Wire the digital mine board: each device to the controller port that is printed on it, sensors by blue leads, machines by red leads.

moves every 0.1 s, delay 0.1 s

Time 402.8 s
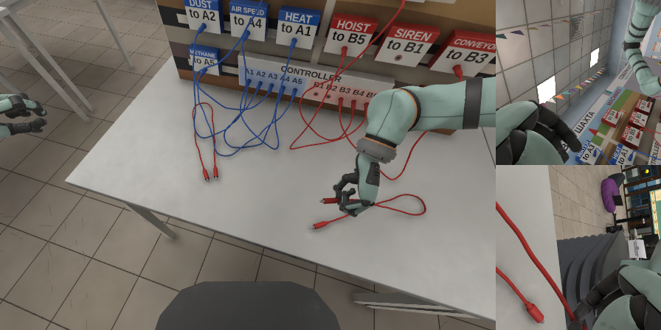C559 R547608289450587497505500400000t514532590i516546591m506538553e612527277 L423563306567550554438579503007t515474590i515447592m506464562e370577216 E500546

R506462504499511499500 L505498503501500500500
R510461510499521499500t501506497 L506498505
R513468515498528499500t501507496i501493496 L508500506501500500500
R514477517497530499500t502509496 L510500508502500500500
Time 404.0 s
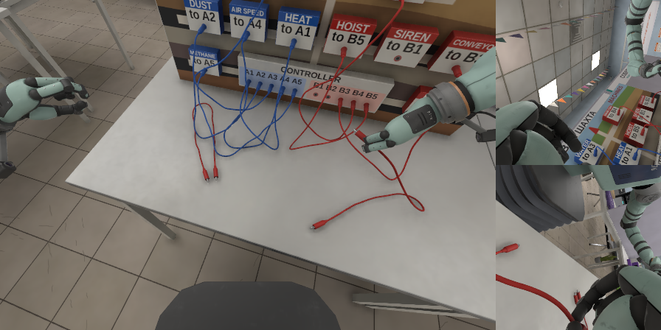C559 R561589315477591536409493460000t514532591i516546592m506538553e626523253 L435565319568547556439579508007t515474590i515447592m506464562e371580231 E500546

R508509533498531501500t502510494i502491494 L509499509502500500500
R505512538499530502500t502511494i502490494 L507499508
R502516543499530502500t502512493i502489493 L506500507501500499500
R497521548499528501500 L506500506
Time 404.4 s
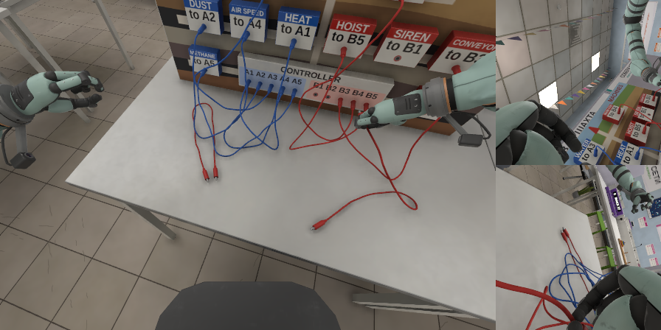C559 R565593329491591539401490501000t514533590i516546592m506538553e624524257 L438565323568545557439579510007t515474590i515447592m506464562e372581235 E500546

R491524550500524501500 L505499505501500500500
R484527546500516501500 L504499504
R479526539501509500500 L504499504501500500500
R478522526501505500500 L505499503
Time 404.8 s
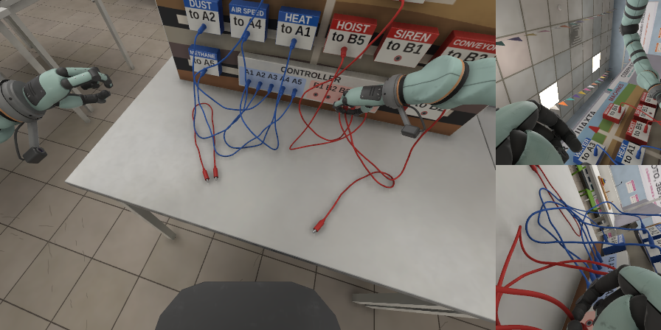C559 R562604351503593538407488536000t515533590i517546592m506538553e614526274 L440565325569544558440579511007t515474590i515447592m506464562e373582238 E500546

R482515514 L504498501
R490507505 L502498499
Rt501509495i500491495
Rt501506497i500494497
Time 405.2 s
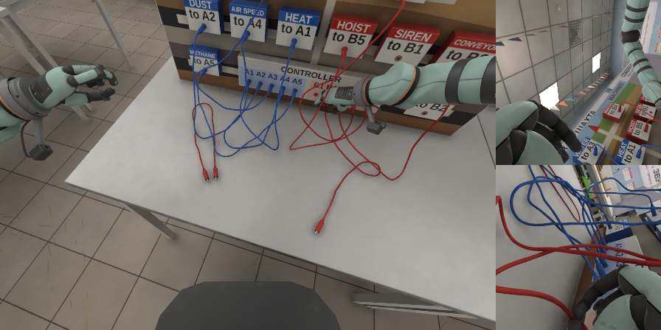C559 R555611359504592538409488540000t515533590i517546592m506538553e606531283 L442565326569544558440579511007t515474590i515447592m506464562e374582239 E500546

Rt500505497i498495497
hold
hold
hold
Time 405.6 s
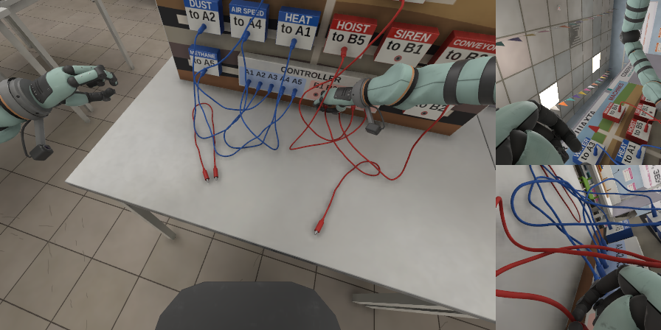C559 R555611359504592538409488540000t513532590i516545592m506538553e606531283 L442565327569544558440579511007t515474590i515447592m506464562e374582240 E500546

R499498498
hold
hold
R504500501
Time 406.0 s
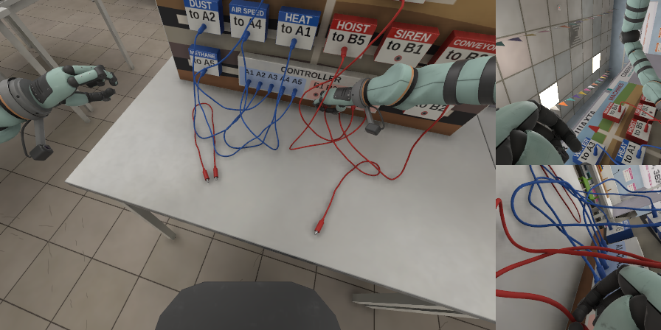C559 R554611359504592538409488539000t513532590i516545592m506538553e606531284 L442565327569544558440579511007t515474590i515447592m506464562e374582240 E500546

R507501503
R505500502
hold
hold
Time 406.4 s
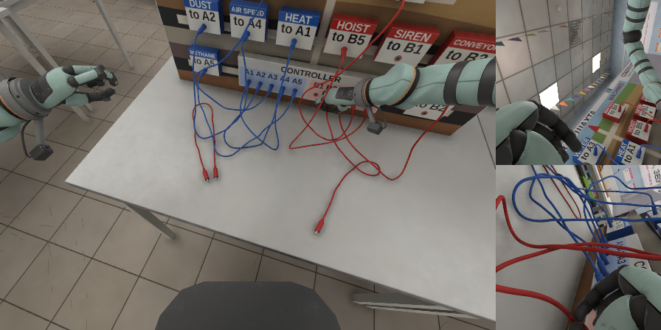C559 R556612360504592538409488539000t513532590i516545592m506538553e606532283 L442565327569544558440579511007t515474590i515447592m506464562e374582240 E500546

hold
hold
hold
hold
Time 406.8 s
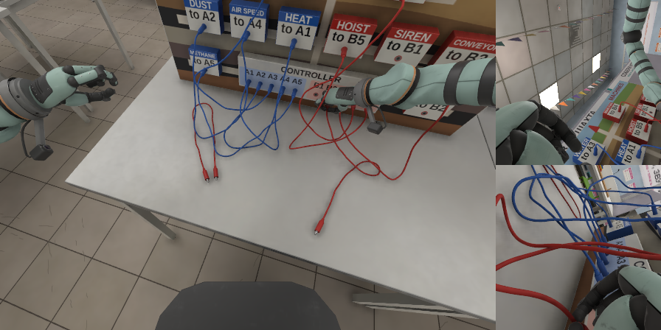C559 R556612360504592538409488539000t513532590i516545592m506538553e606532283 L442565327569544558440579511007t515474590i515447592m506464562e374582240 E500546

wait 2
R501498500
R501498501
R501498503
R501498504
R501497506
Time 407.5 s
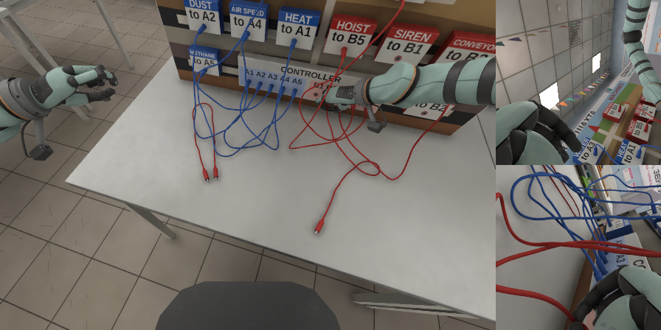C559 R556612361504592538409488539000t513532590i516545592m506538553e606533284 L442565327569544558440579511007t515474590i515447592m506464562e374582240 E500546

R501496508
R502496509t502507497i501494497
R503498509t502508496i502493496
R504499508t501509496i502492495
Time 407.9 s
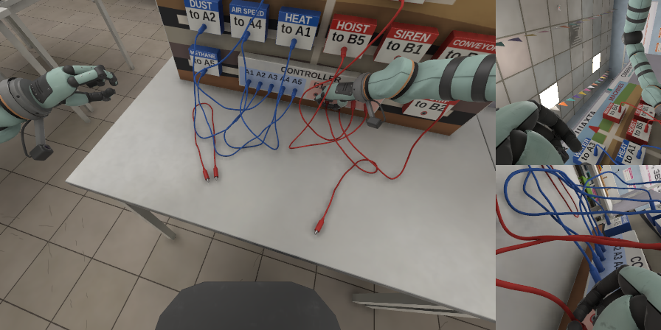C559 R556611364504592538409488539000t515532590i516545592m506538553e605534285 L442565327569544558440579511007t515474590i515447592m506464562e374582240 E500546

Rt500511495i501491494
Rt500511495i499490494
Rt500512494
hold
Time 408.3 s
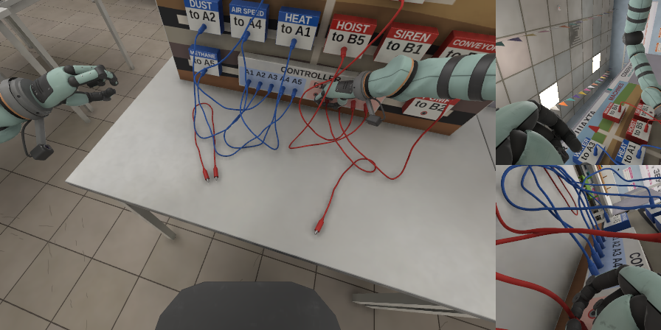C559 R557612365504592538409488539000t516533590i517545591m506538553e605535286 L442565327569544558440579511007t515474590i515447592m506464562e374582240 E500546

hold
R503497504
R504497505
R504497506
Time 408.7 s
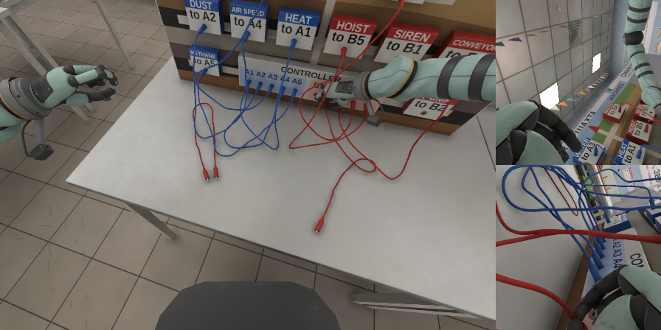C558 R557612365504592538409488539000t515533590i516545591m506538553e605535286 L442565327569544558440579511007t515474590i515447592m506464562e374582241 E500546

hold
R502497501
R500498496
R499498495
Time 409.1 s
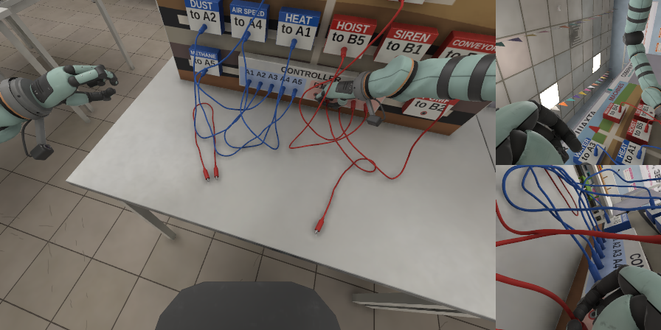C559 R557611365504592539409488539000t515533590i516546592m506538553e605534285 L442565327569544558440579511007t515474590i515447592m506464562e374582241 E500546

hold
Rt501508496i501492495
Rt501507497i501493496
hold
